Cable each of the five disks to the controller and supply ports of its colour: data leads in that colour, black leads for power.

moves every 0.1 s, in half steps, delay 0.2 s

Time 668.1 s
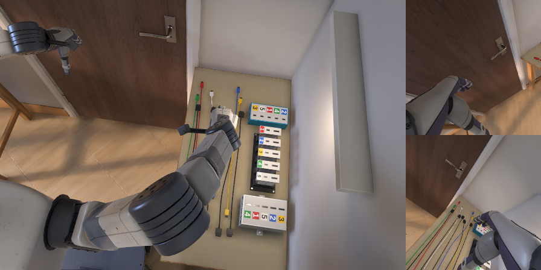C566 R518721351500600500512500599096t515488623i521606624m504606625r487607622l472604602e492620270 L403704406500600500487500401096t515512623i521394624m504394625r487393622l472396602e320680371

hold
Rm500498500
Ri498500500m500481499r500489501l500498501
Ri496500500m500456485r500458494l502476507
Ri495500500m502445462r502437467l506446496
Rm502459456r503449447l507439468
Ri498500500m502482469r502477457l505461455
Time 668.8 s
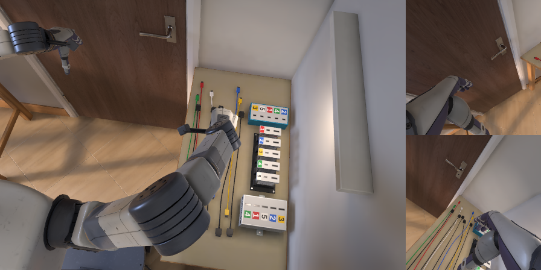C566 R518721351500600500512500599080t515488623i517606624m504561609r488563613l474577609e492620270 L403704407500600500487500401096t515512623i521394624m504394625r487393622l472396602e320680371

Rl501489465
Rm500499494r500500496l500500486
Rm500500495r500500498l501500497
Rr500500498l501500498 Lm500502500
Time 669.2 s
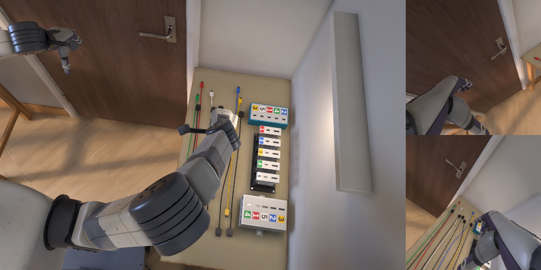C566 R518721351500600500512500599071t515488623i516605624m506543578r490540571l478538563e492620270 L403704407500600500487500401096t515512623i521394624m504394625r487393622l472396602e320680371

Rr500500498 Li498500500m500519499r500511501l500502501
Rr500500498l500500498 Li496500500m500544485r500542494l502524507
Rr500500498 Li495500500m501555462r502563467l506554496
Rl500500499 Lm502541456r503551448l507561468
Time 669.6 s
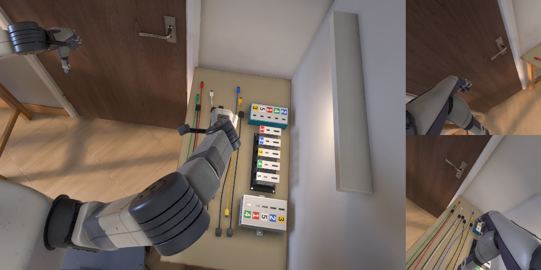C566 R518721351500600500512500599072t515488623i515605624m506543574r490539568l479538561e492620270 L403704407500600500487500401092t515512623i519394624m504416623r487410622l472402605e320680371

Rl500501499 Li498500500m502518469l505539455
Rr500501499 Lm501504487l501511465
Lm500501494l500499484
Lm500500496r500499495l500499494
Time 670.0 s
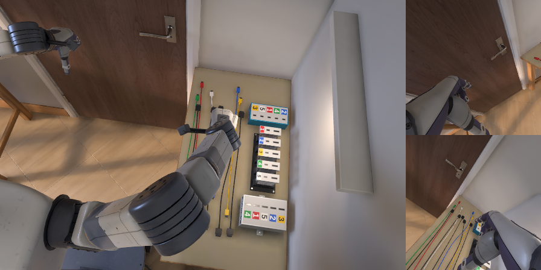C566 R518721351500600500512500599072t515488623i515605624m506543574r490540567l479539560e492620270 L403704406500600500487500401072t515512623i516395624m506456579r490461571l479462566e320680371

Lm500500497 B500505505
B500518515
B500532526
B501537530
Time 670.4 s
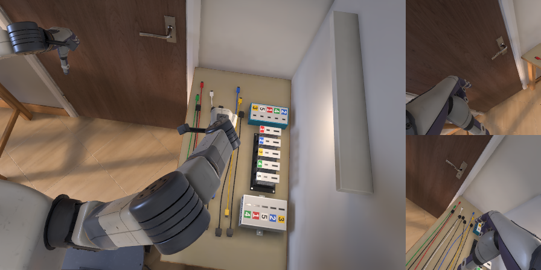C566 R515722354499600500511500599072t515488623i515605624m506543574r490540566l479539560e489620273 L399704407499600500489500401072t515512623i515394624m506456575r490460567l478461560e315680370

B502531525
B501515513
hold
hold
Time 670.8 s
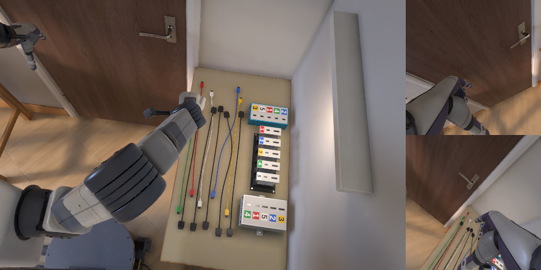C566 R491720365501600500503500600072t515488623i515606624m506543574r490540566l479539560e475620282 L371705410502600500496500400072t515512623i515394624m506456575r490460566l478461560e295680367

hold
hold
hold
hold
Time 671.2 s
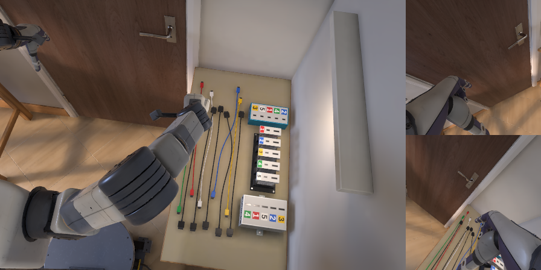C566 R497722364499600500504500600072t515488623i515605624m506543574r490540566l479539560e477620281 L378704409500600500496500400072t515512623i515394624m506456575r490460566l478461560e297680367

hold
hold
hold
hold
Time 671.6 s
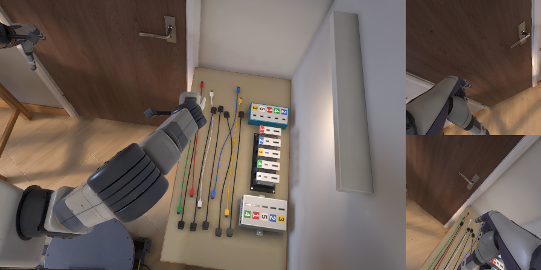C566 R496721364500600500504500600072t515488623i515605624m506543574r490540566l479539560e476620282 L376704409500600500496500400072t515512623i515394624m506456575r490460566l478461560e296680367

hold
R497500503
R500506506504498499500
R501514513507496497500
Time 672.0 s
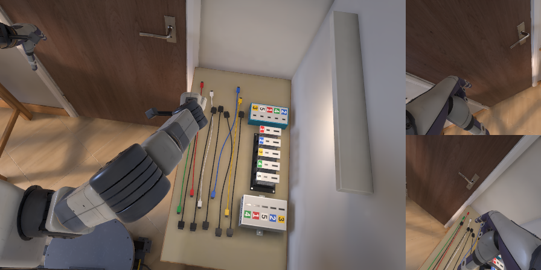C566 R495721364500600500504500600072t515488623i515605624m506543574r490540566l479539560e476620282 L375704410500600500496500400072t515512623i515394624m506456575r490460566l478461560e296680367

R497518520509492495500
R492522529512490493500
R489524539516490492500
R487528544521488488500
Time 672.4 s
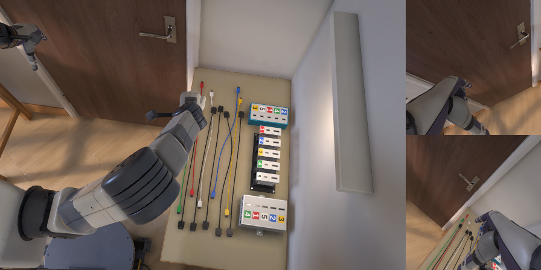C566 R495724368503600506499494600072t515488623i515605624m506543574r490540566l479539560e482624282 L376704409500600500496500400072t515512623i515394624m506456575r490460566l478461560e296680367

R487528548525488486500
R484526551527490485500 L502500499
R483522556528494485500e563580501
R483516556532496483500
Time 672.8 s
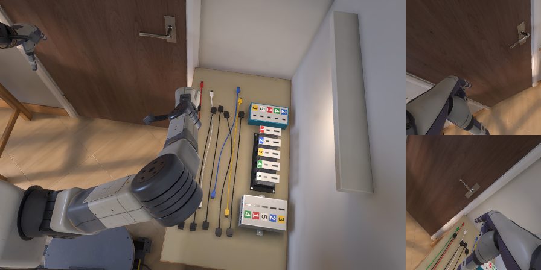C566 R492730379511597522490479597072t515488623i515606624m506543574r490540566l479539560e492635282 L376704409500600500496500400072t515512623i515394624m506456575r490460566l478461560e296680367

R484512553534500483500
R487504550533506481500e554604501
R491498544531512481500e549612498
R497494537531518481500e543622496
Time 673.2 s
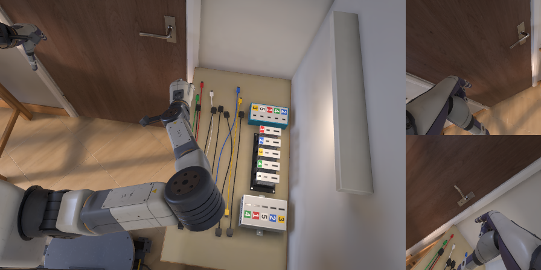C566 R490732390523588543486460590072t515488623i515606624m506543574r490540566l479539560e504654282 L376704409500600500496500400072t515512623i515394624m506456575r490460566l478461560e296680367

R506492528528522483500e533624496
R513492516524528484500e525626497
R519490505520532486500e514624499
R526494494515536488500e506626493
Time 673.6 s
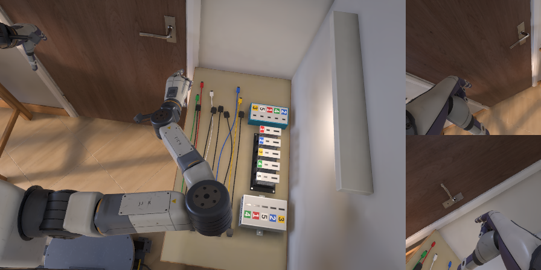C566 R491730397540575553493445583072t515488623i515606624m506543574r490540566l479539560e511678282 L376704409500600500496500400072t515512623i515394624m506456575r490460566l478461560e296680367

R531502481510538492500e494624496
R531504475504538494500e488614496
R532512466499538496500e481606496
R528516461496536500500e477598496
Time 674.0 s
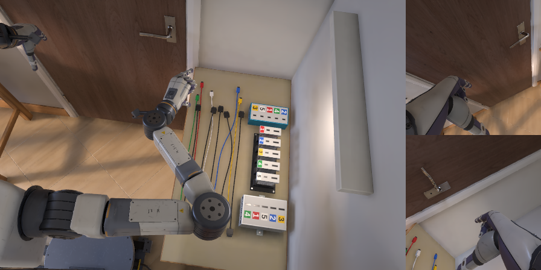C566 R498729394558568546510439578072t515488623i515606624m506543574r490540566l479539560e511702281 L376704409500600500496500400072t515512623i515394624m506456575r490460566l478461560e296680367

R525518458494534502500e475586497
R520520458493532503500e475576497
R517522461491528504500e476564499
R513520467491522504500e478552498
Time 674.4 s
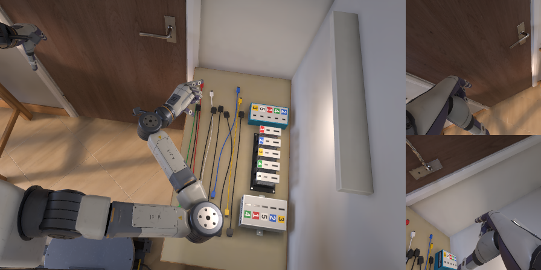C566 R503733385566570528529442576072t515488623i515606624m506543574r490540566l479539560e506720280 L376705409500600500496500400072t515512623i515394624m506456575r490460566l478461560e296680367

R509516473493518503500e482540498
R505512479494512502500e487528499
R504506488496508501500e493516498
R502504495
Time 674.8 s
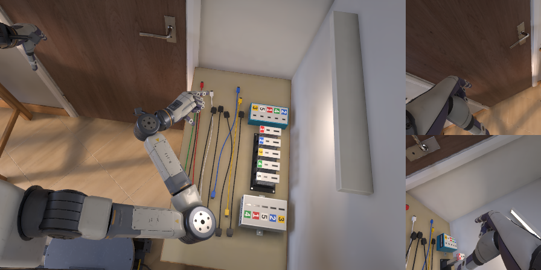C566 R505736378567573516540447574072t515488623i515606624m506543574r490540566l479539560e502728280 L376704409500600500496500400072t515512623i515394624m506456575r490460566l478461560e296680367

hold
hold
hold
Re491518499
Re471550498
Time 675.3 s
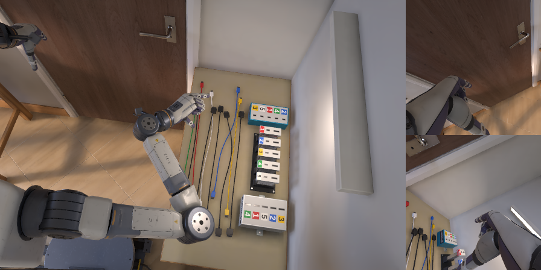C566 R505737378567573514542447574072t515488623i515606624m506543574r490540566l479539560e502729280 L376704409500600500496500400072t515512623i515394624m506456575r490460566l478461560e296680367

Re454574498
Re442582501
Re436580506
Re431576510
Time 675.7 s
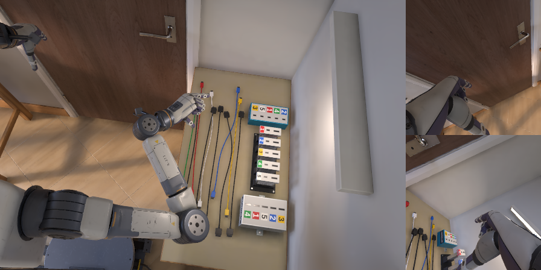C566 R505737378567573514542448574072t515488623i515606624m506543574r490540566l479539560e494742280 L376704409500600500496500400072t515512623i515394624m506456575r490460566l478461560e296680367

Re428570513
Re425564516
Re420560520
Re415556524
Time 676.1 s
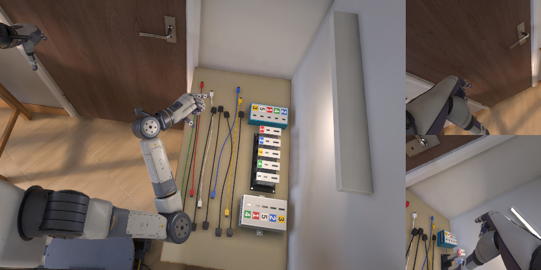C566 R505737378567573514542448574072t515488623i515606624m506543574r490540566l479539560e480756283 L376704409500600500496500400072t515512623i515394624m506456575r490460566l478461560e296680367

Re412550528
Re411544530
Re410536533
Re435524525
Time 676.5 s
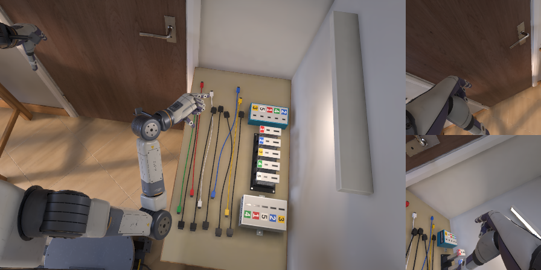C566 R505737378567573514542448574072t515488623i515606624m506543574r490540566l479539560e463766289 L376704409500600500496500400072t515512623i515394624m506456575r490460566l478461560e296680367

hold
hold
hold
B500500498
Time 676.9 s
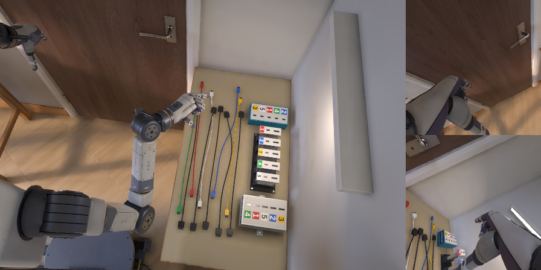C566 R505737378567573514542447574072t515488623i515606624m506543574r490540566l479539560e454769292 L376705409500600500496500400072t515512623i515394624m506456575r490460566l478461560e296680367

B500500488
B500500474
B500500459
B500500446
